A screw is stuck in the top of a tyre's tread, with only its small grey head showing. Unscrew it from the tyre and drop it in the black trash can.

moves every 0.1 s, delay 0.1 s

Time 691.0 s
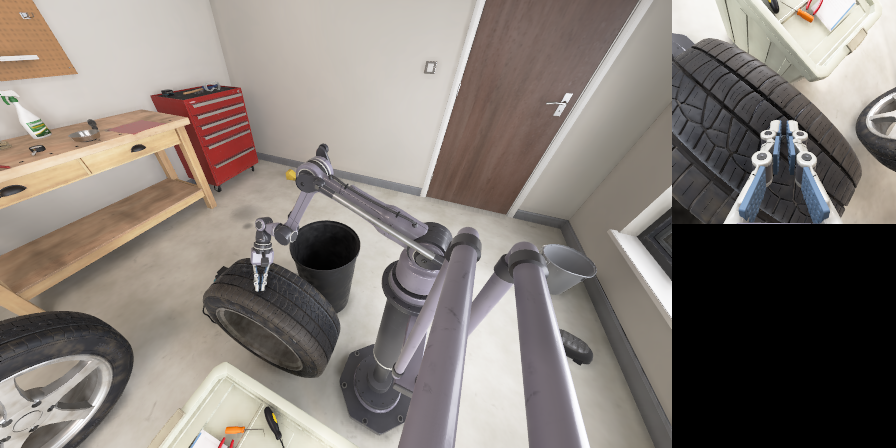C539 R427677375488586451409471472006

hold
R501503504502496498500
R501503504502492498500
R501503504502491499500
R501503504502492499500
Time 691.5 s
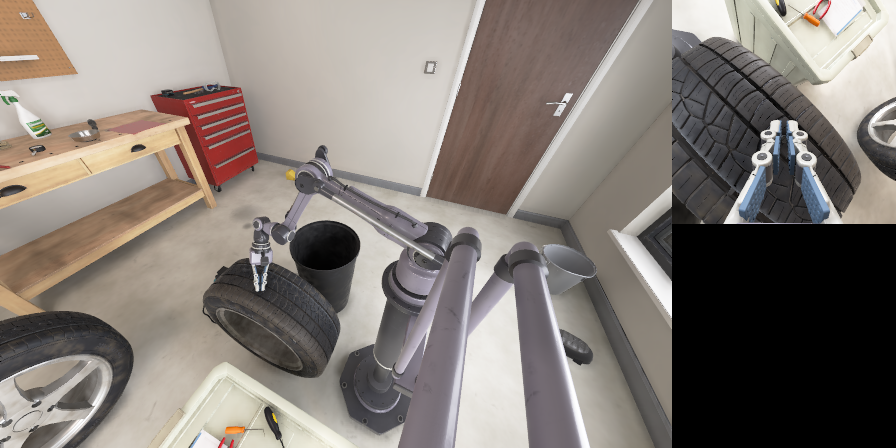C539 R427677375492587450411472465006

R501503504502495499500
hold
hold
R499502505502497500500
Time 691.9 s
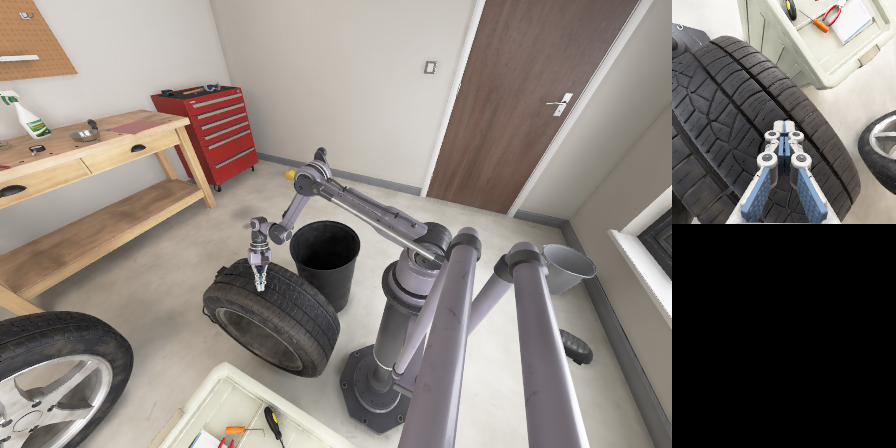C539 R427678375496587451413473459000

R499500502502492500500
R498500503502492500500
R499502502502495500500
hold
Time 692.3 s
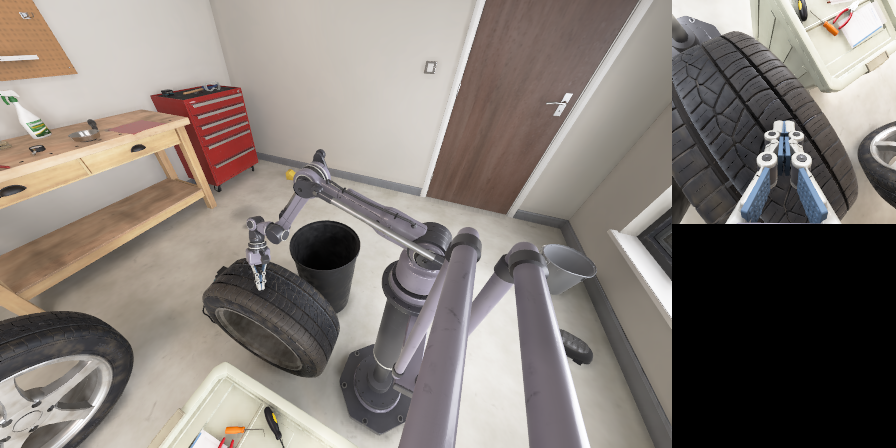C539 R427678376501588452417474450000

hold
R500500500500500500500
hold
hold
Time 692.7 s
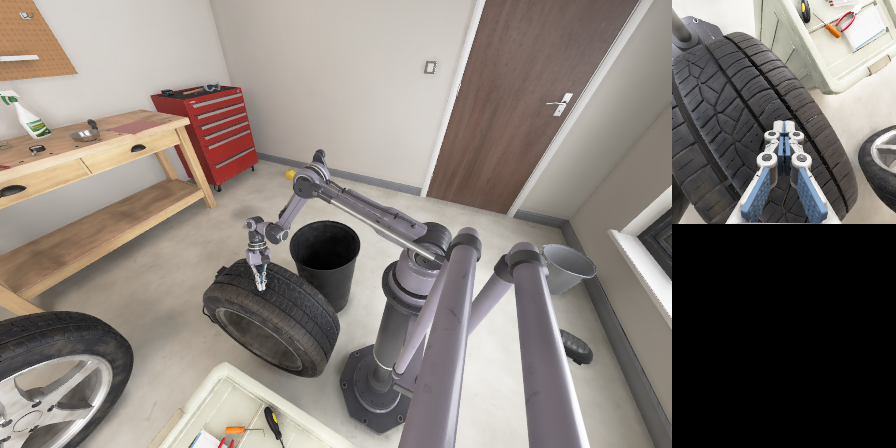C539 R428678375502588452418475449000

hold
hold
hold
R500499500
R500497500
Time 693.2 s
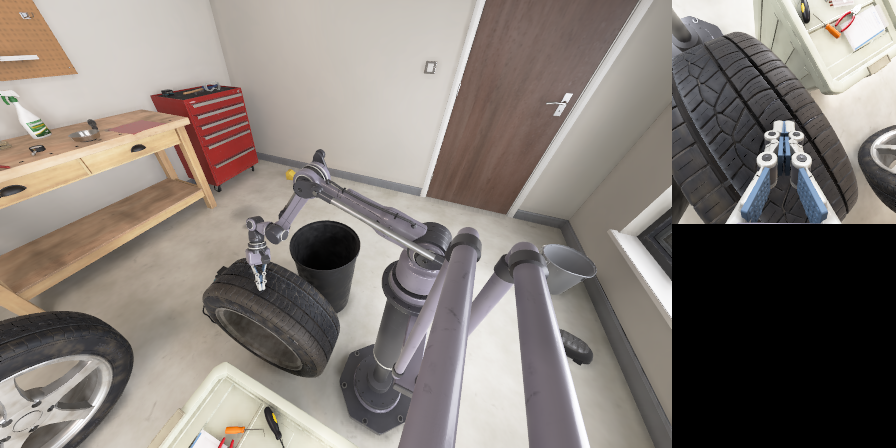C539 R428678375502588452418474449000

R500495500
R500495500500501500513
R499496500500505501500
R498498500500509501500
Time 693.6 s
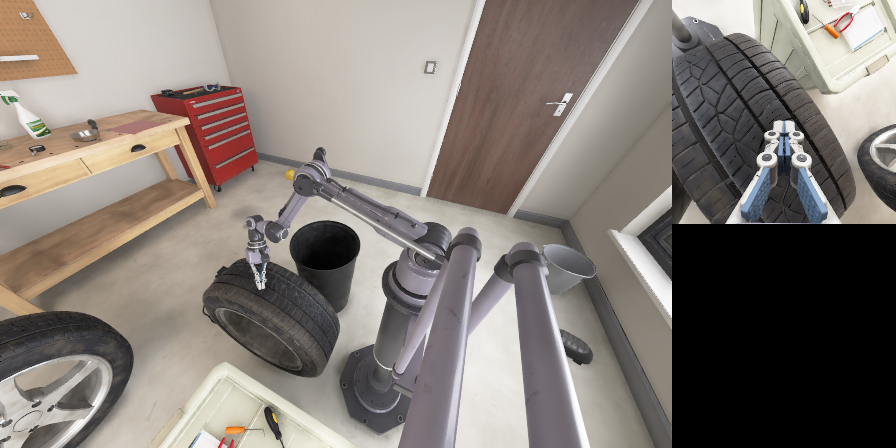C539 R428676375502588453418474449000

R497499500499510501500
R497499501499510501500
R499500501
R500501500500502500500
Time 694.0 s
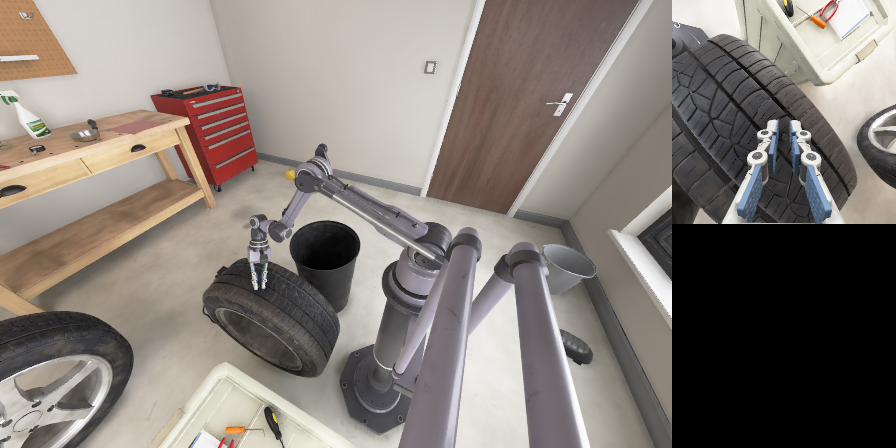C539 R426675376494588452411473462013

R500502500
hold
hold
hold
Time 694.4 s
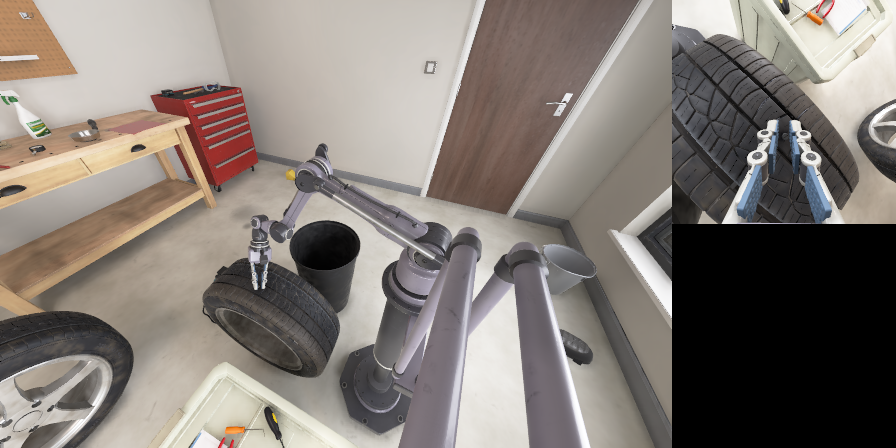C539 R426676376493588452411473464013

R500500500500500500496
hold
hold
hold
R500499500500500501500
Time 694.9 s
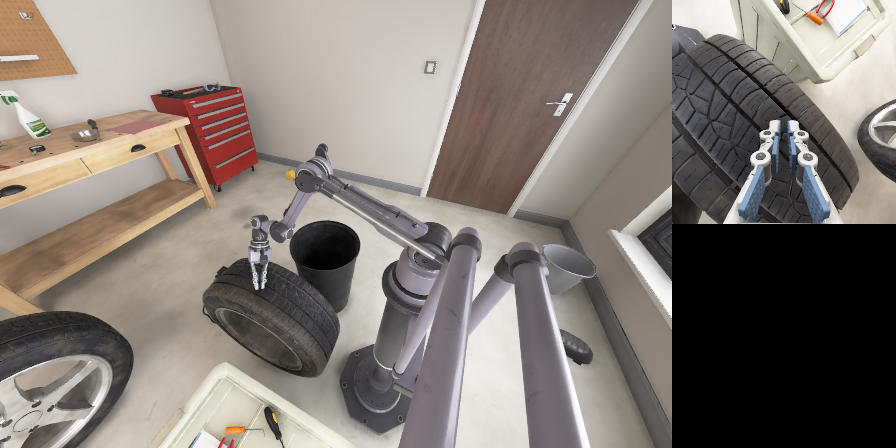C539 R426676376493588452411473464008

R500499500500501504500
R500500500500501504500
R500501499
hold
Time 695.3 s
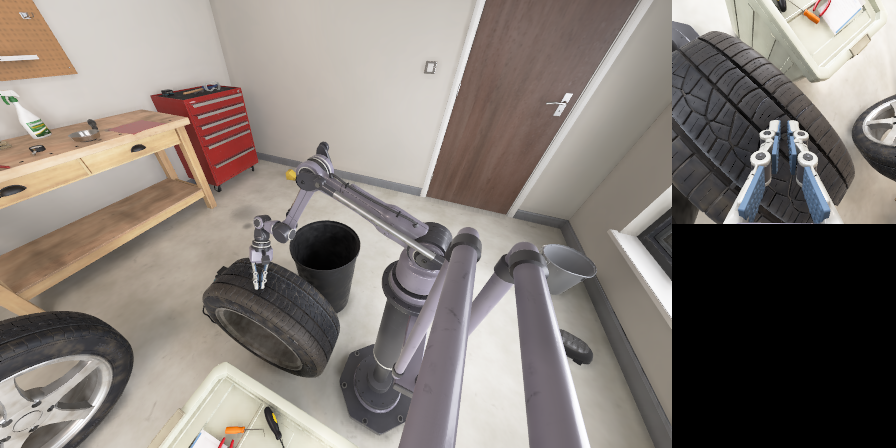C539 R426676376489587452412469465008

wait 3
R500500501
hold
R500501499
hold
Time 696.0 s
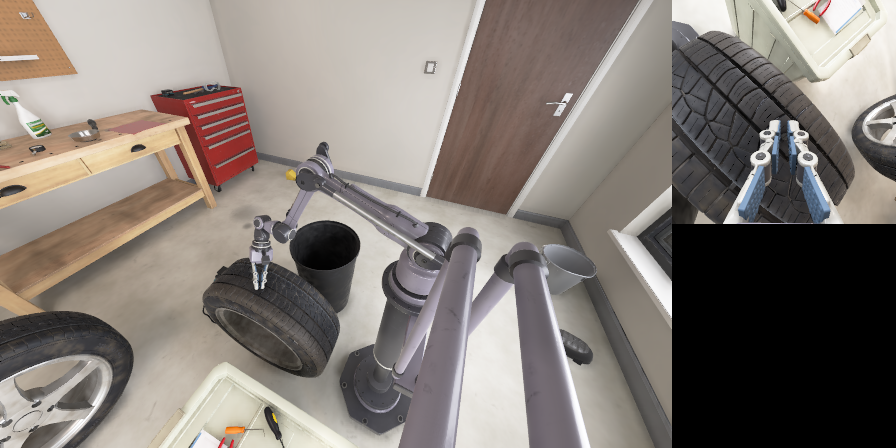C539 R426676376489587452412469465008

hold
hold
R501500501
R501499502
R500500501
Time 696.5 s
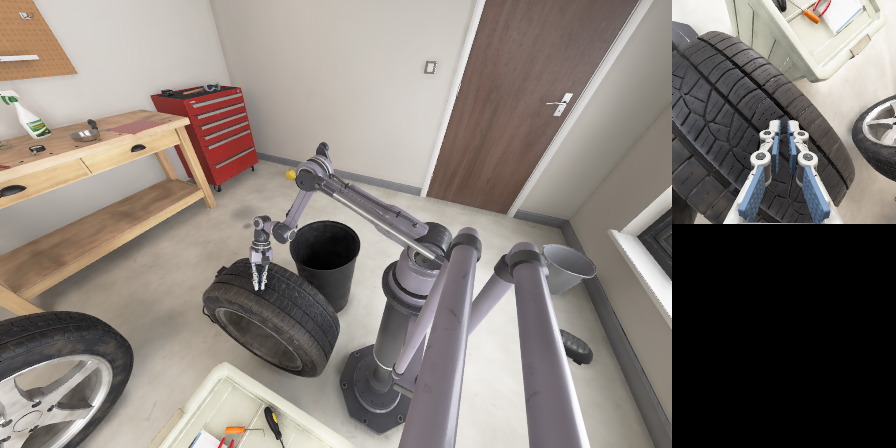C539 R427676375489587452412469465008

R499500499
hold
hold
hold
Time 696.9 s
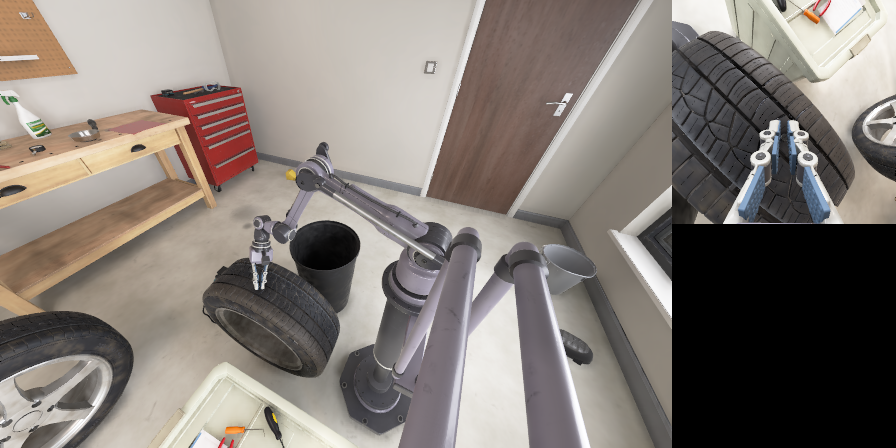C539 R426676375489587452412469465008

R500501500
R500502500
R500502500
R500502500
R500502501
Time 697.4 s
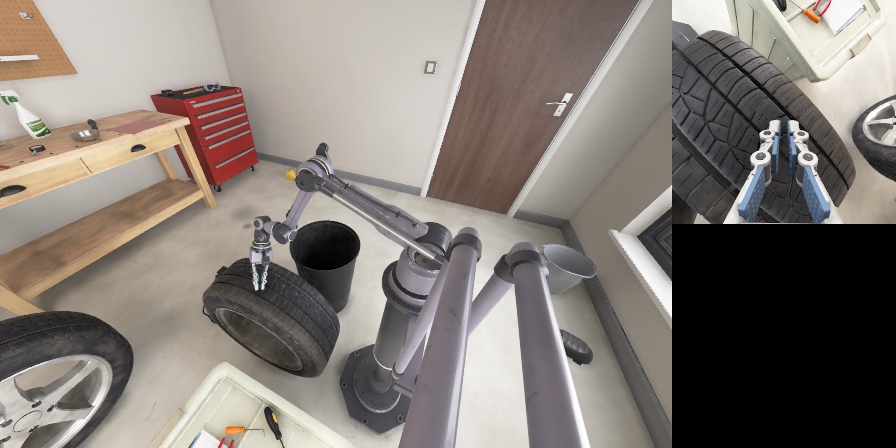C539 R426677375489587452412469465008

R501503501
R501504502
R501505502
hold
hold
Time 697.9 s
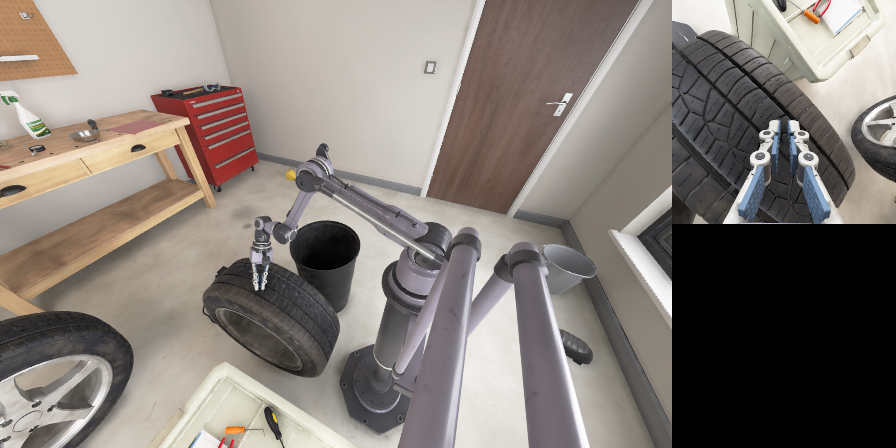C539 R426677376488587452412468465009

R500506502
R500507502501500499491
R501508502
R502510501
R502510501502501499500
